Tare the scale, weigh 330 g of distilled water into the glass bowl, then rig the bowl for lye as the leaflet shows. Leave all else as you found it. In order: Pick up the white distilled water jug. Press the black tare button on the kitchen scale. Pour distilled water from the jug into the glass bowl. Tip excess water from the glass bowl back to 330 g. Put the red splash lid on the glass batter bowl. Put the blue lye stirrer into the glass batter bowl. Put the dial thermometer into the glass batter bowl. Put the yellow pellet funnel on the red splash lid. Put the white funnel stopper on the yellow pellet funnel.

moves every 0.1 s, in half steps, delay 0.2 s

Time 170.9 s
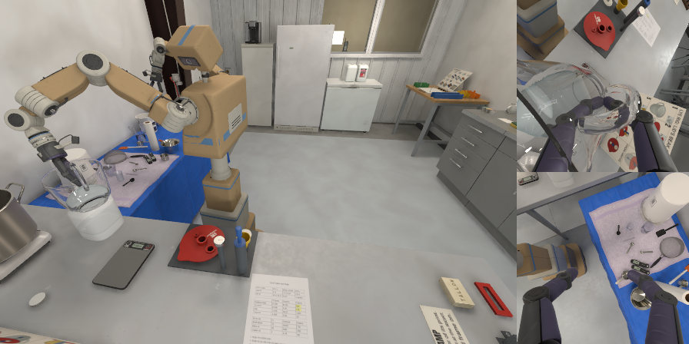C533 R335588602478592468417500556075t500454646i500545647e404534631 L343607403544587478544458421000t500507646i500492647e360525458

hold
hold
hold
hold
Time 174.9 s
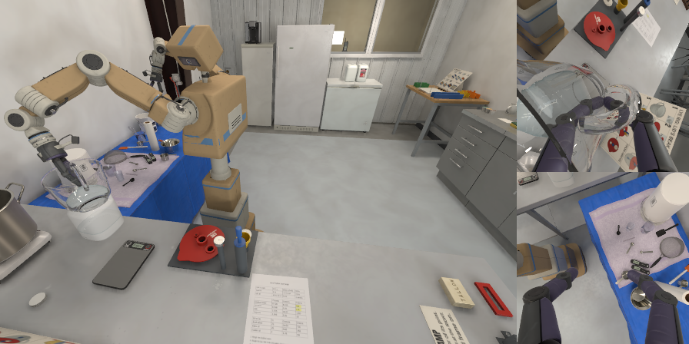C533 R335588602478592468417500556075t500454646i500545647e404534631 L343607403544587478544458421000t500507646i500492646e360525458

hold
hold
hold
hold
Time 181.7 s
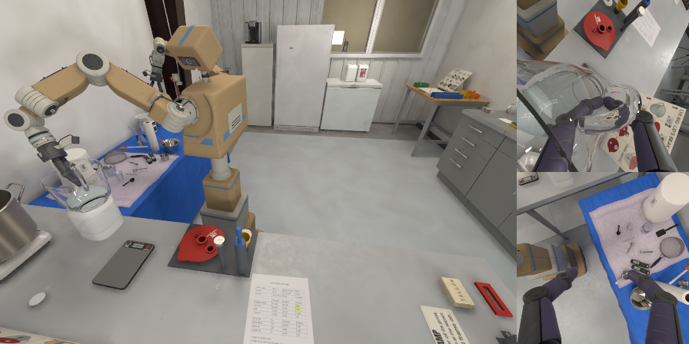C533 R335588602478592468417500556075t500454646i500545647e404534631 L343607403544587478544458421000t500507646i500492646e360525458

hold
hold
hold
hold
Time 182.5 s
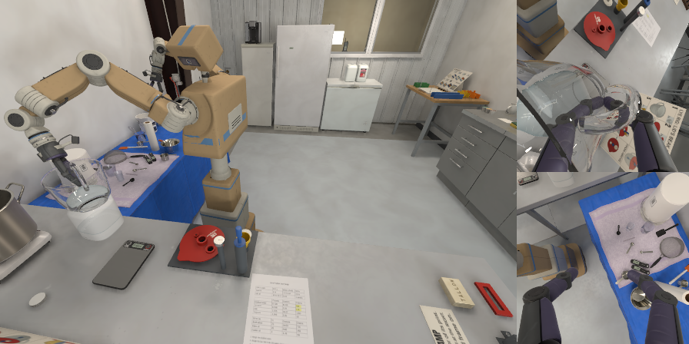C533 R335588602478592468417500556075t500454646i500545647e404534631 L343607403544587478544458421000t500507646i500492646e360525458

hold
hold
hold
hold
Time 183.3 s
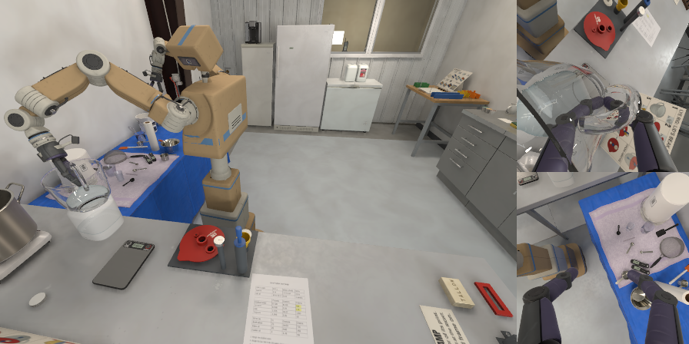C533 R335588602478592468417500556075t500454646i500545647e404534631 L343607403544587478544458421000t500507646i500492646e360525458

hold
hold
hold
hold
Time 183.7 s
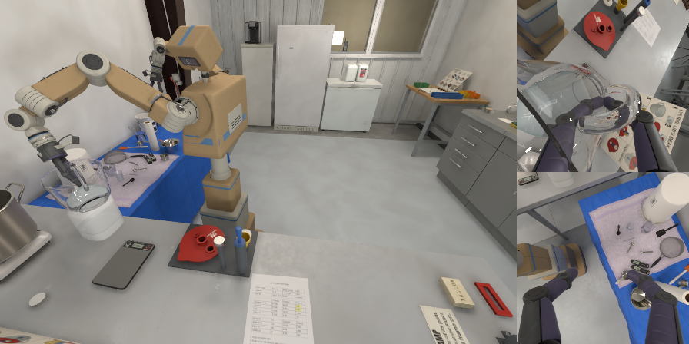C533 R335588602478592468417500556075t500454646i500545647e404534631 L343607403544587478544458421000t500507646i500492646e360525458

hold
hold
hold
hold
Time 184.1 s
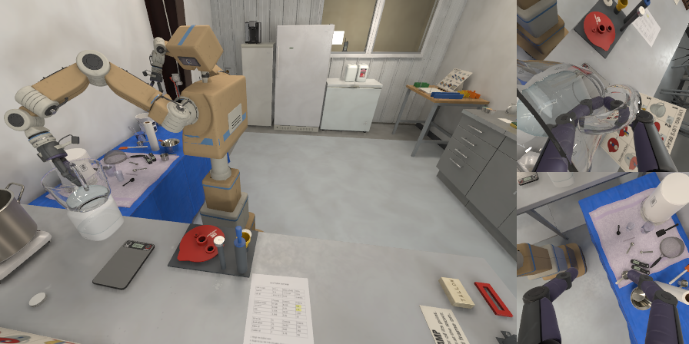C533 R335588602478592468417500556075t500454646i500545647e404534631 L343607403544587478544458421000t500507646i500492646e360525458

hold
hold
hold
hold
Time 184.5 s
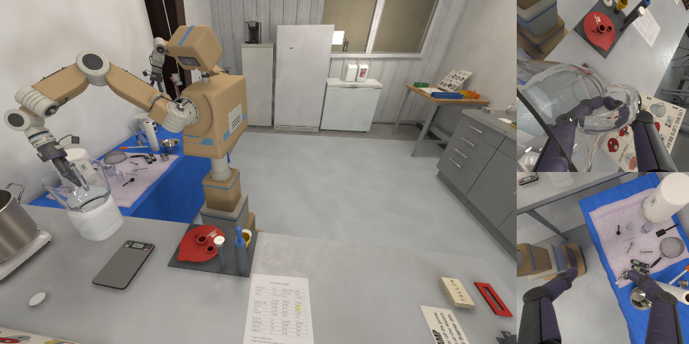C533 R335588602478592468417500556075t500454646i500545647e404534631 L343607403544587478544458421000t500507646i500492646e360525458

hold
hold
hold
hold
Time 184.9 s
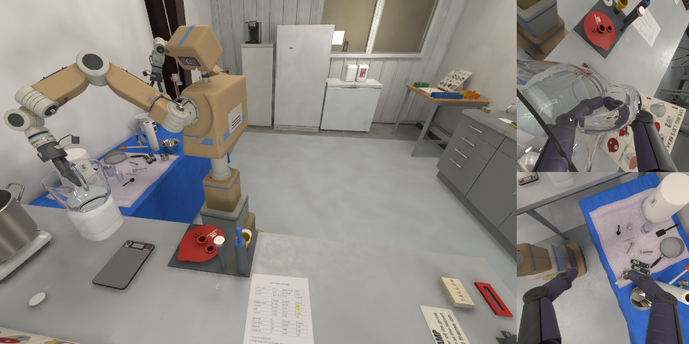C533 R335588602478592468417500556075t500454646i500545647e404534631 L343607403544587478544458421000t500507646i500492646e360525458

hold
hold
hold
hold
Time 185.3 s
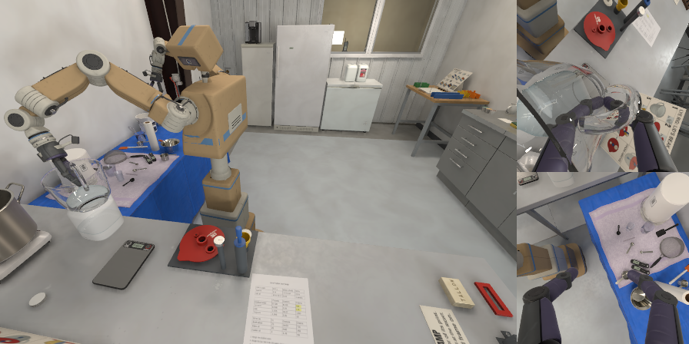C533 R335588602478592468417500556075t500454646i500545647e404534631 L343607403544587478544458421000t500507646i500492646e360525458

hold
hold
hold
hold
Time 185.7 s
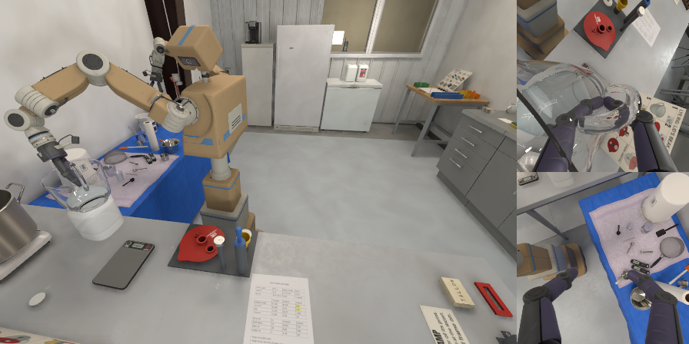C533 R335588602478592468417500556075t500454646i500545647e404534631 L343607403544587478544458421000t500507646i500492646e360525458

hold
hold
hold
hold
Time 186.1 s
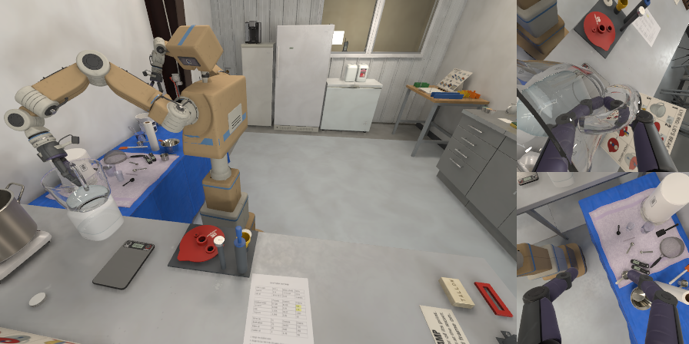C533 R335588602478592468417500556075t500454646i500545647e404534631 L343607403544587478544458421000t500507646i500492646e360525458

hold
hold
hold
hold
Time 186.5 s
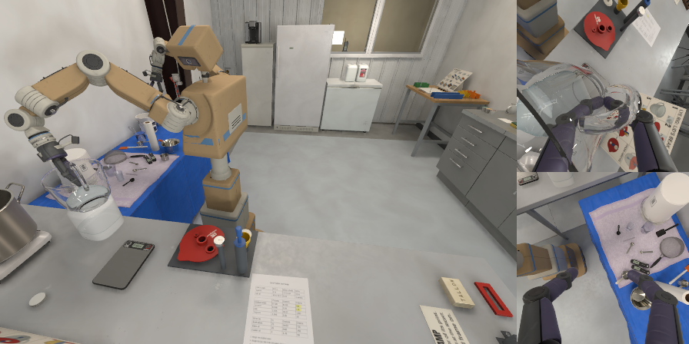C533 R335588602478592468417500556075t500454646i500545647e404534631 L343607403544587478544458421000t500507646i500492646e360525458

hold
hold
hold
hold
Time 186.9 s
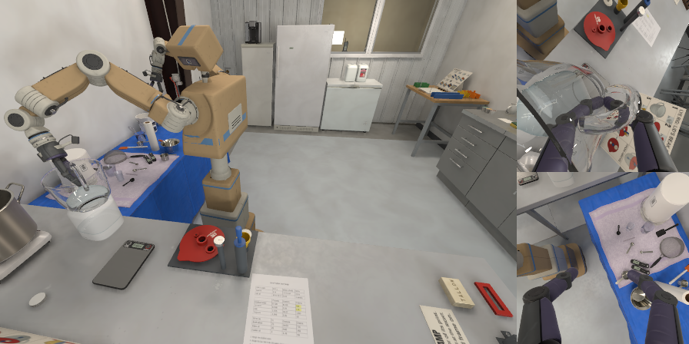C533 R335588602478592468417500556075t500454646i500545647e404534631 L343607403544587478544458421000t500507646i500492646e360525458

hold
hold
hold
hold
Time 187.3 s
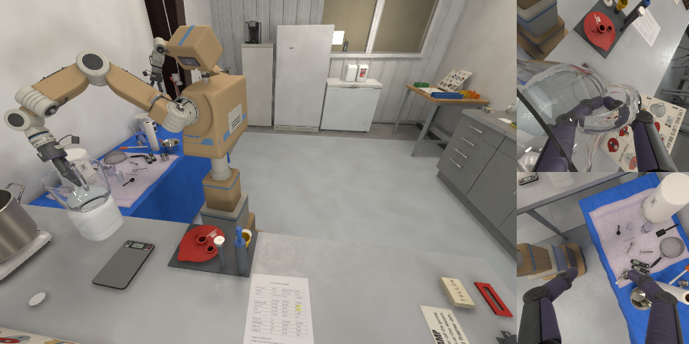C533 R335588602478592468417500556075t500454646i500545647e404534631 L343607403544587478544458421000t500507646i500492646e360525458

hold
hold
hold
hold
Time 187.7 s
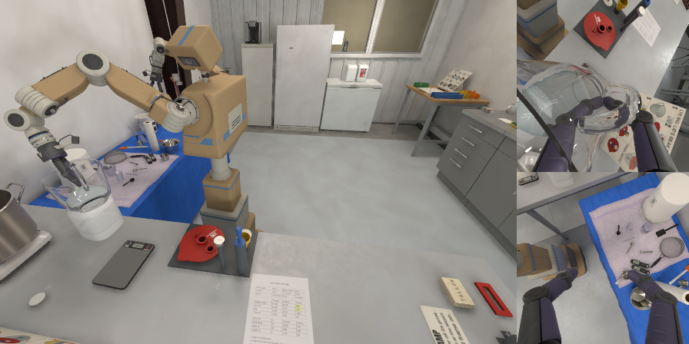C533 R335588602478592468417500556075t500454646i500545647e404534631 L343607403544587478544458421000t500507646i500492646e360525458

hold
hold
hold
hold
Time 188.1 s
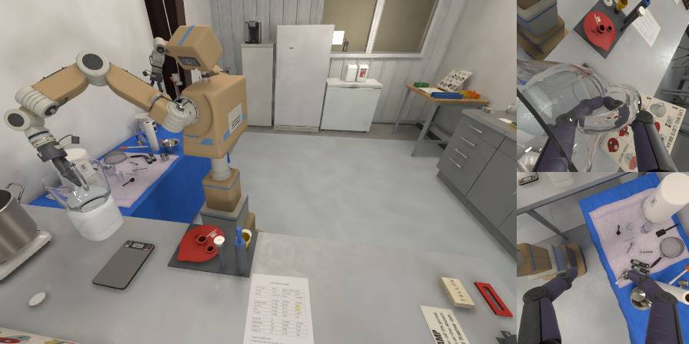C533 R335588602478592468417500556075t500454646i500545647e404534631 L343607403544587478544458421000t500507646i500492646e360525458

hold
hold
hold
hold
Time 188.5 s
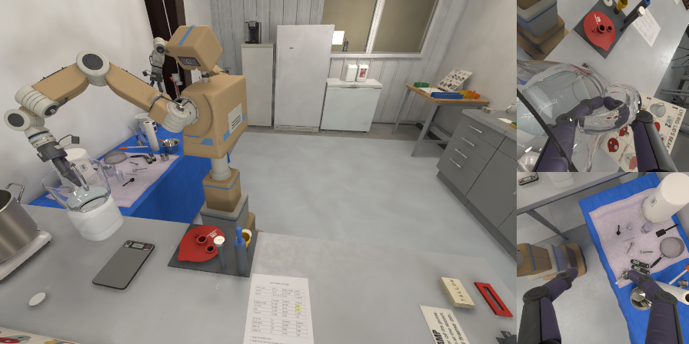C533 R335588602478592468417500556075t500454646i500545647e404534631 L343607403544587478544458421000t500507646i500492646e360525458

hold
hold
hold
hold
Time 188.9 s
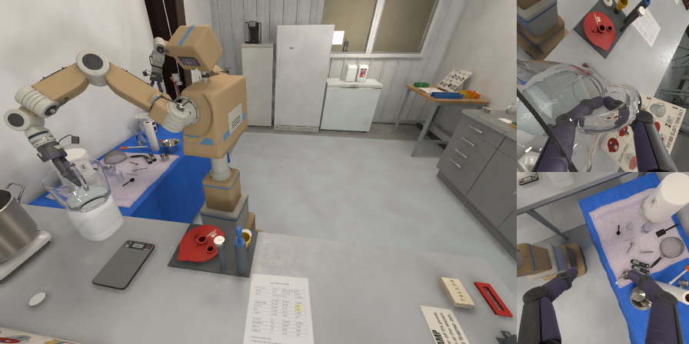C533 R335588602478592468417500556075t500454646i500545647e404534631 L343607403544587478544458421000t500507646i500492646e360525458

hold
hold
hold
hold
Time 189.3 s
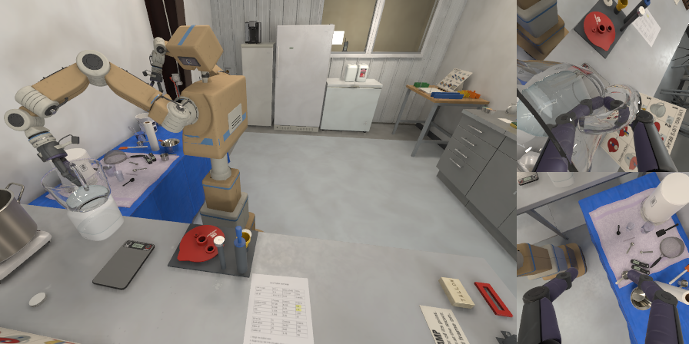C533 R335588602478592468417500556075t500454646i500545647e404534631 L343607403544587478544458421000t500507646i500492646e360525458

hold
L502488503
L502486503501500502500
hold
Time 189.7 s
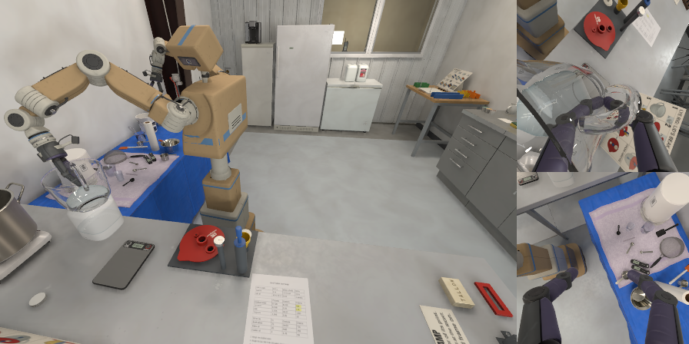C533 R335588602478592468417500556075t500454646i500545647e404534631 L343607403544587478544458421000t500507646i500492646e360525458

L502486503
hold
hold
hold
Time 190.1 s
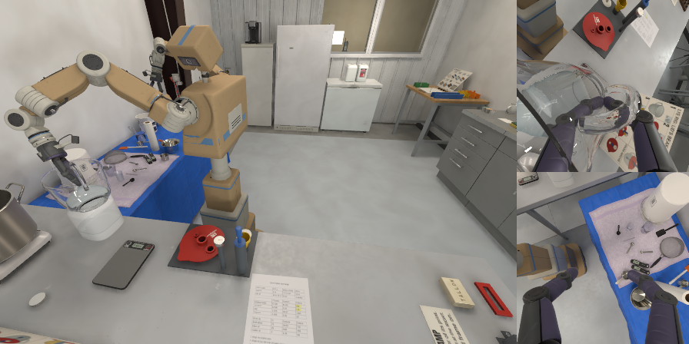C533 R335588602478592468417500556075t500454646i500545647e404534631 L342607403545586477544456421000t500507646i500492646e360526459

hold
hold
hold
hold
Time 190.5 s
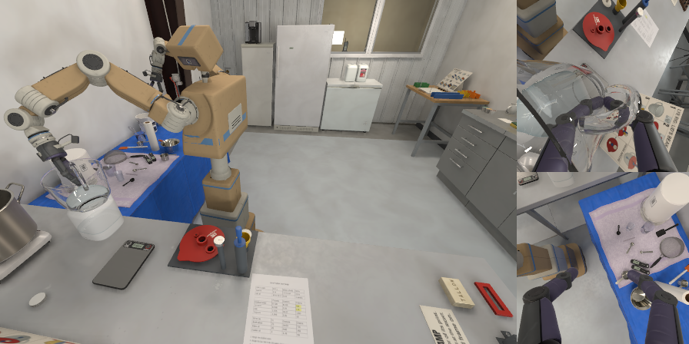C533 R335588602478592468417500556075t500454646i500545647e404534631 L342606403545586477544456421000t500507646i500492646e360526459

hold
hold
hold
hold
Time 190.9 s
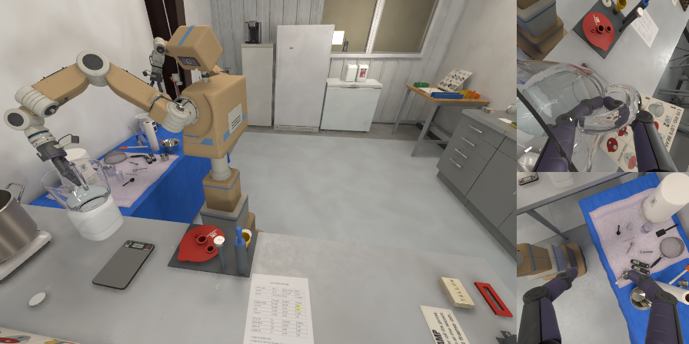C533 R335588602478592468417500556075t500454646i500545647e404534631 L342606403545586477544456421000t500507646i500492646e360526459

hold
hold
hold
hold
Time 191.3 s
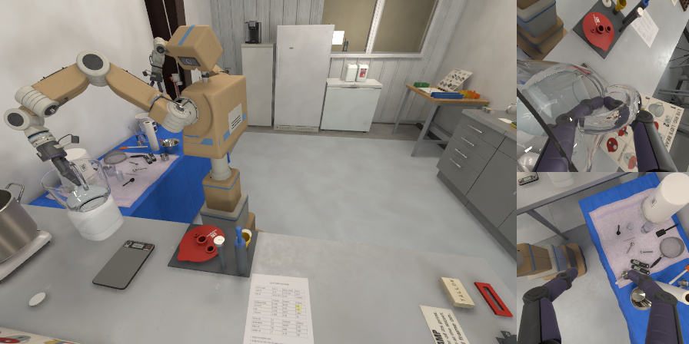C533 R335588602478592468417500556075t500454646i500545647e404534631 L342606403545586477544456421000t500507646i500492646e360526459

hold
hold
hold
Lt500478487i500531479
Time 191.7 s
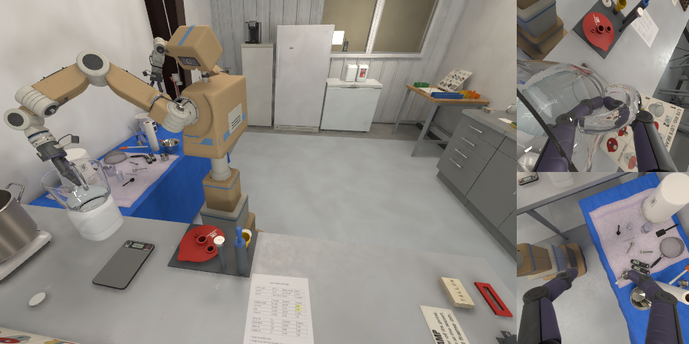C533 R335588602478592468417500556075t500454646i500545647e404534631 L342606403545586477544456421000t500507646i500492646e360526459

hold
hold
hold
hold
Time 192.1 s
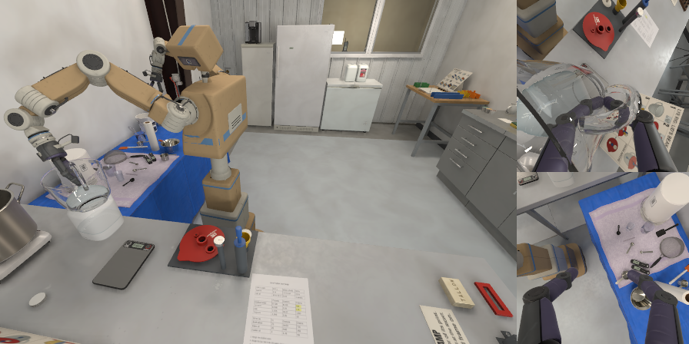C533 R335588602478592468417500556075t500454646i500545647e404534631 L342606403545586477544456421000t500507646i500492646e360526459

hold
hold
hold
hold
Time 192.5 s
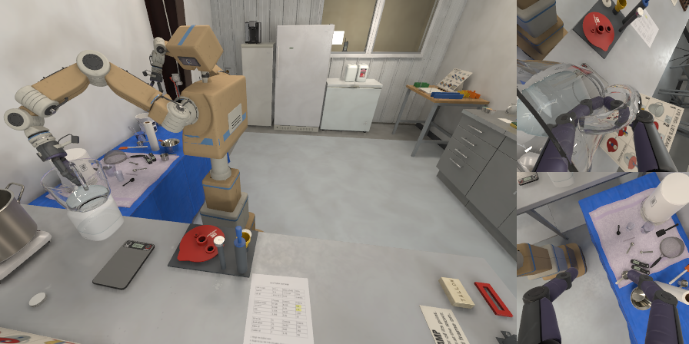C533 R335588602478592468417500556075t500454646i500545647e404534631 L342606403545586477544456421000t500507646i500492646e360526459

hold
hold
hold
hold
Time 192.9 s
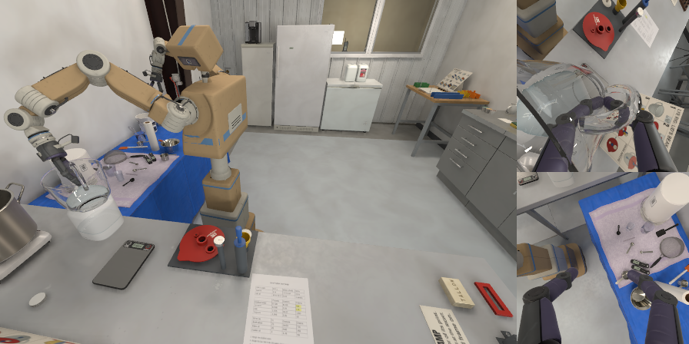C533 R335588602478592468417500556075t500454646i500545647e404534631 L342606403545586477544456421000t500507646i500492646e360526459

hold
hold
hold
hold
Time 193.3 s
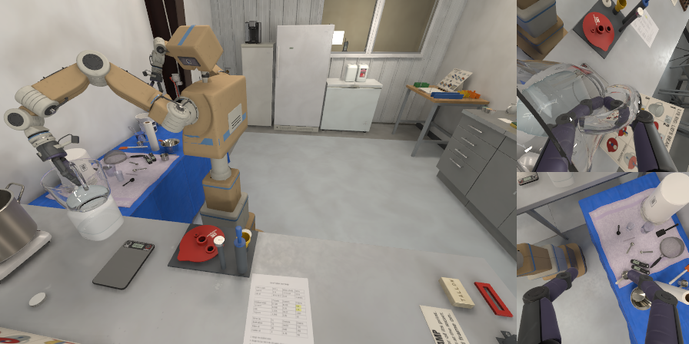C533 R335588602478592468417500556075t500454646i500545647e404534631 L342606403545586477544456421000t500507646i500492646e360526459

hold
hold
hold
hold
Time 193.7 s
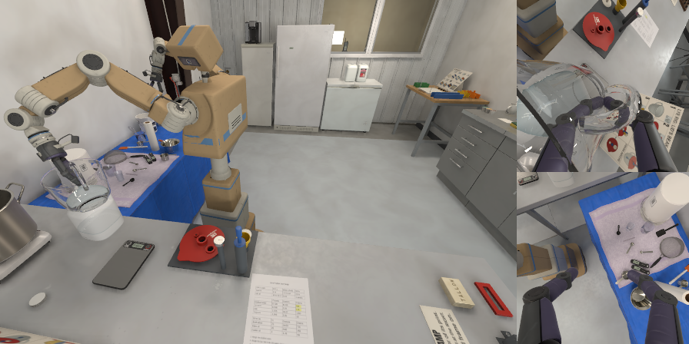C533 R335588602478592468417500556075t500454646i500545647e404534631 L342606403545586477544456421000t500507646i500492646e360526459

hold
hold
hold
hold
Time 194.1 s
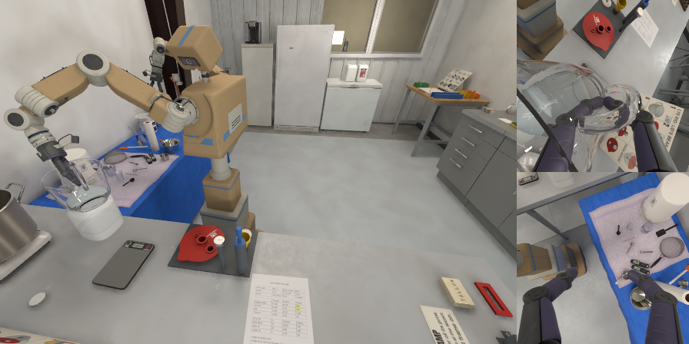C533 R335588602478592468417500556075t500454646i500545647e404534631 L342606403545586477544456421000t500507646i500492646e360526459

hold
hold
hold
hold
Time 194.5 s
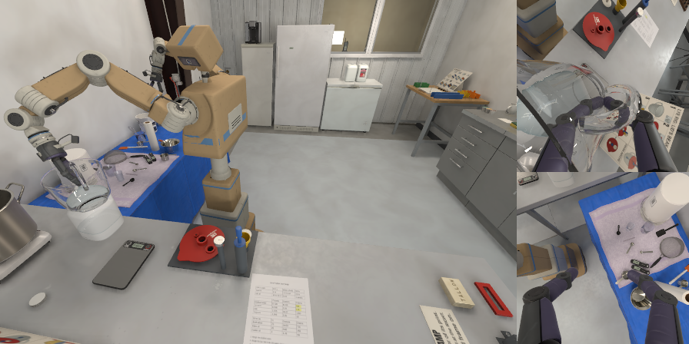C533 R335588602478592468417500556075t500454646i500545647e404534631 L342606403545586477544456421000t500507646i500492646e360526459

hold
hold
hold
hold
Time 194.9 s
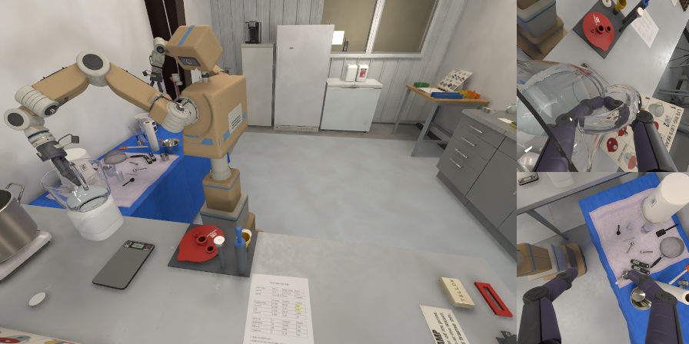C533 R335588602478592468417500556075t500454646i500545647e404534631 L342606403545586477544456421000t500507646i500492646e360526459

hold
hold
hold
hold
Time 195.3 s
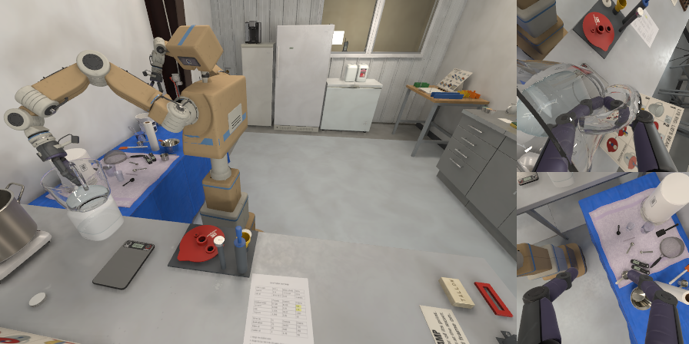C533 R335588602478592468417500556075t500454646i500545647e404534631 L342606403545586477544456421000t500507646i500492646e360526459

hold
hold
hold
hold
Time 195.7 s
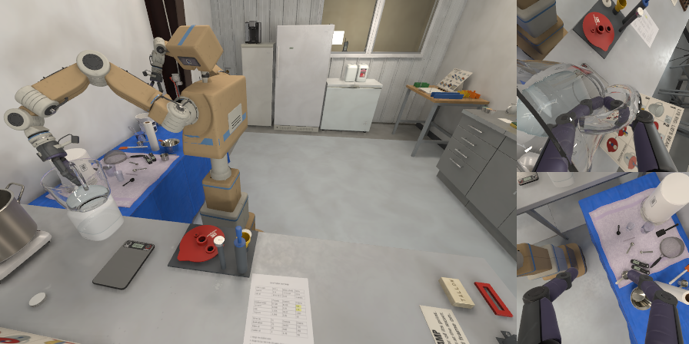C533 R335588602478592468417500556075t500454646i500545647e404534631 L342606403545586477544456421000t500507646i500492646e360526459

hold
hold
hold
hold
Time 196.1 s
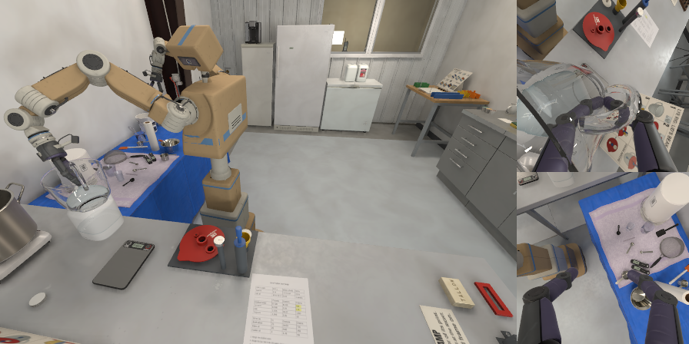C533 R335588602478592468417500556075t500454646i500545647e404534631 L342606403545586477544456421000t500507646i500492646e360526459

hold
hold
hold
hold
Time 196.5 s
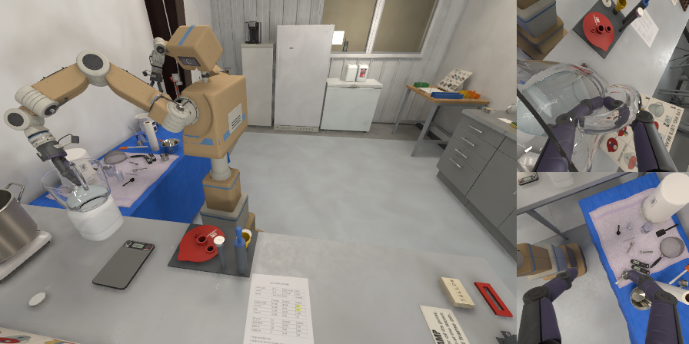C533 R335588602478592468417500556075t500454646i500545647e404534631 L342606403545586477544456421000t500507646i500492646e360526459

hold
hold
hold
hold
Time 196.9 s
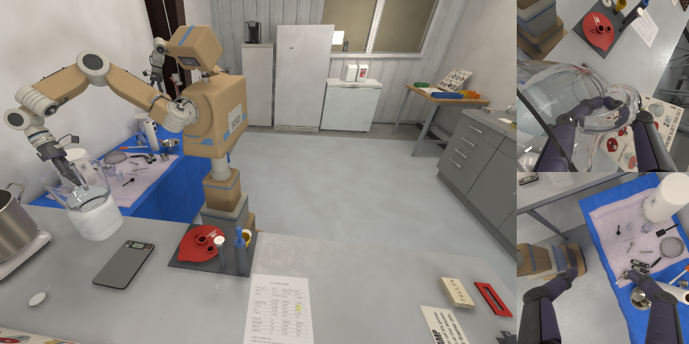C533 R335588602478592468417500556075t500454646i500545647e404534631 L342606403545586477544456421000t500507646i500492646e360526459

hold
hold
hold
hold
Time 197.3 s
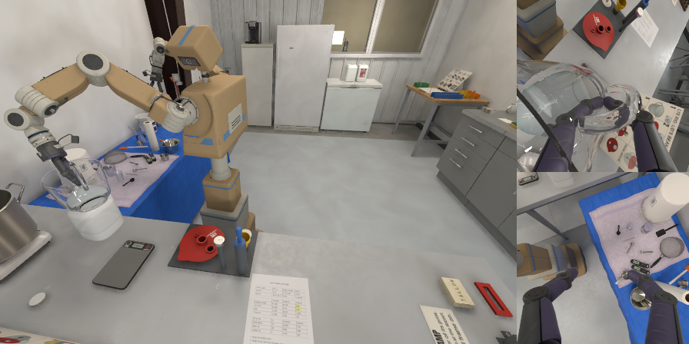C533 R335588602478592468417500556075t500454646i500545647e404534631 L342606403545586477544456421000t500507646i500492646e360526459

hold
hold
hold
hold
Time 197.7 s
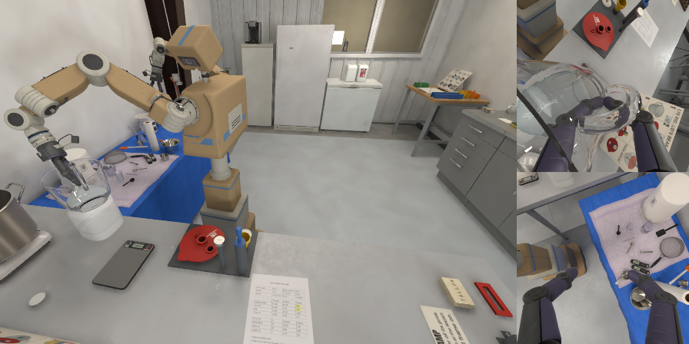C533 R335588602478592468417500556075t500454646i500545647e404534631 L342606403545586477544456421000t500507646i500492646e360526459

hold
hold
hold
hold
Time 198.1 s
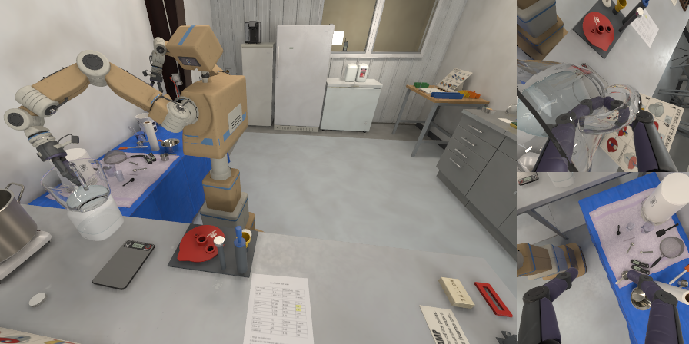C533 R335588602478592468417500556075t500454646i500545647e404534631 L342606403545586477544456421000t500507646i500492646e360526459

hold
hold
hold
hold
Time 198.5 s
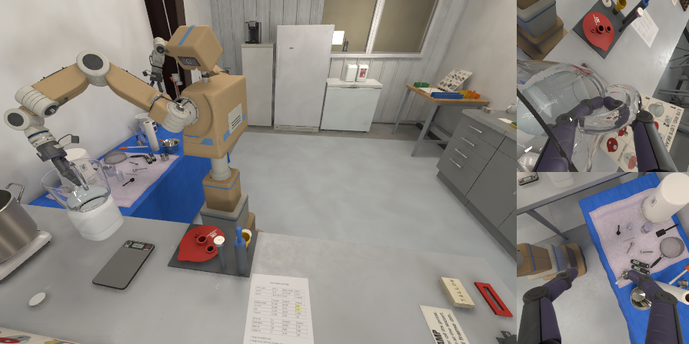C533 R335588602478592468417500556075t500454646i500545647e404534631 L342606403545586477544456421000t500507646i500492646e360526459

hold
hold
hold
hold
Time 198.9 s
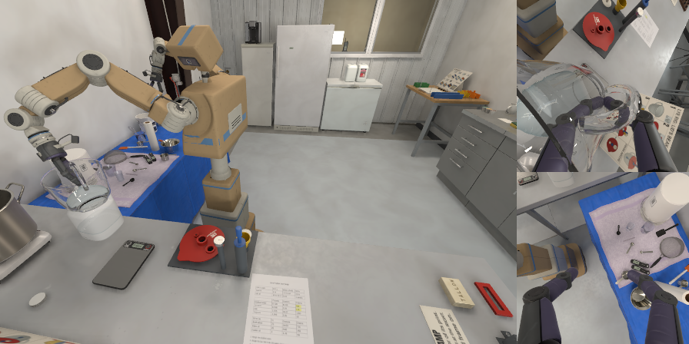C533 R335588602478592468417500556075t500454646i500545647e404534631 L342606403545586477544456421000t500507646i500492646e360526459

hold
hold
hold
hold
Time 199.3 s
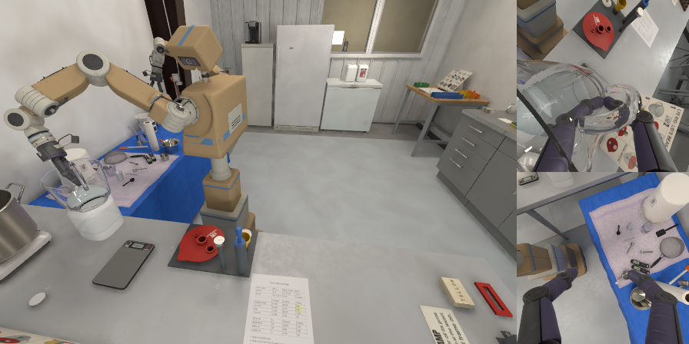C533 R335588602478592468417500556075t500454646i500545647e404534631 L342606403545586477544456421000t500507646i500492646e360526459

hold
hold
hold
hold
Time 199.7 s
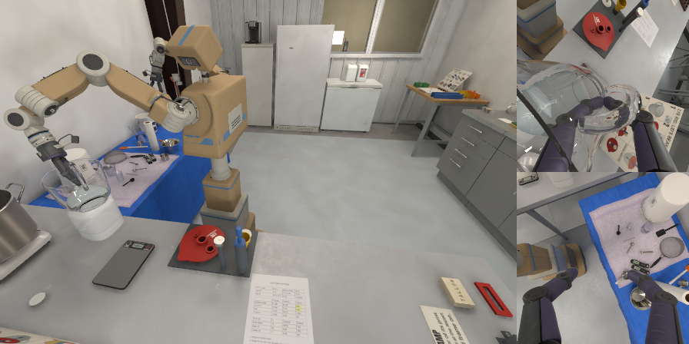C533 R335588602478592468417500556075t500454646i500545647e404534631 L342606403545586477544456421000t500507646i500492646e360526459

hold
hold
hold
hold
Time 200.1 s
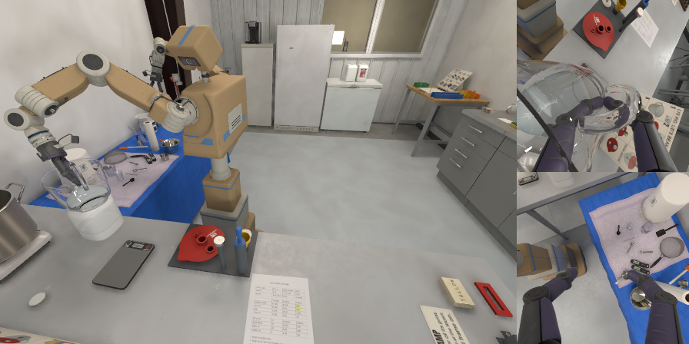C533 R335588602478592468417500556075t500454646i500545647e404534631 L342606403545586477544456421000t500507646i500492646e360526459

hold
hold
hold
hold
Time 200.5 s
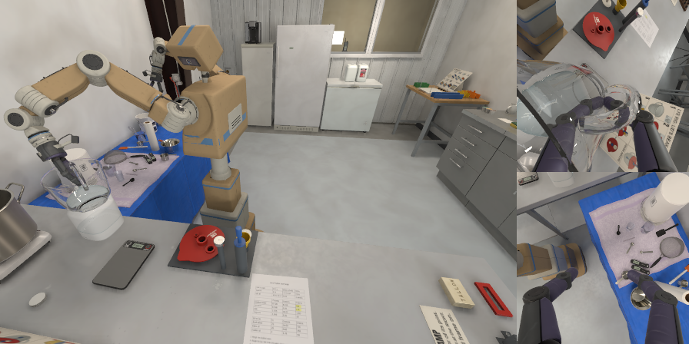C533 R335588602478592468417500556075t500454646i500545647e404534631 L342606403545586477544456421000t500507646i500492646e360526459

hold
hold
hold
hold
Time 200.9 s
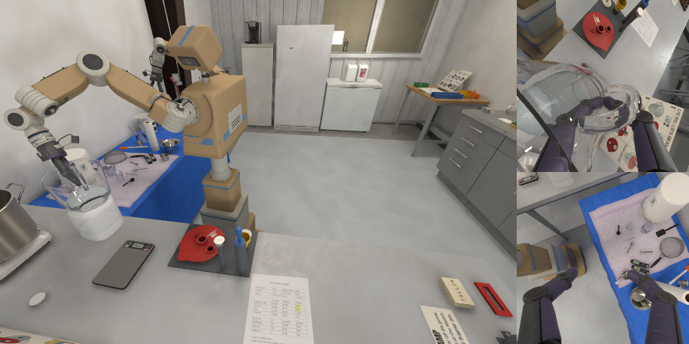C533 R335588602478592468417500556075t500454646i500545647e404534631 L342606403545586477544456421000t500507646i500492646e360526459

hold
hold
hold
hold
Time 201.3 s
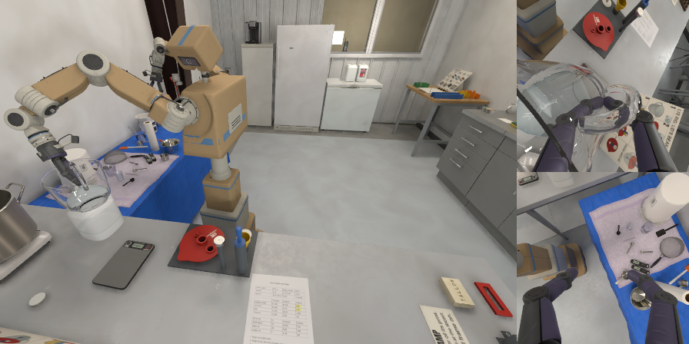C533 R335588602478592468417500556075t500454646i500545647e404534631 L342606403545586477544456421000t500507646i500492646e360526459

hold
hold
hold
hold
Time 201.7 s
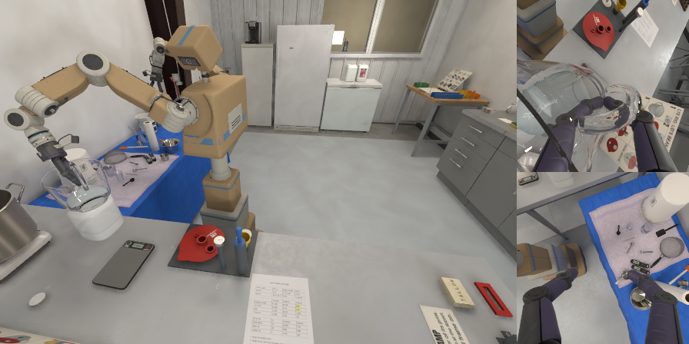C533 R335588602478592468417500556075t500454646i500545647e404534631 L342606403545586477544456421000t500507646i500492646e360526459

hold
hold
hold
hold
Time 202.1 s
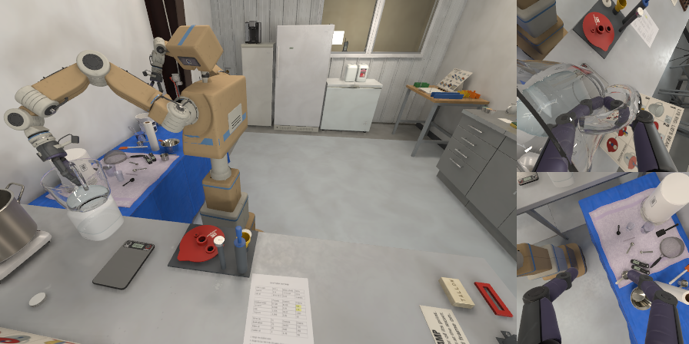C533 R335588602478592468417500556075t500454646i500545647e404534631 L342606403545586477544456421000t500507646i500492646e360526459

hold
hold
hold
L502488503504500502500
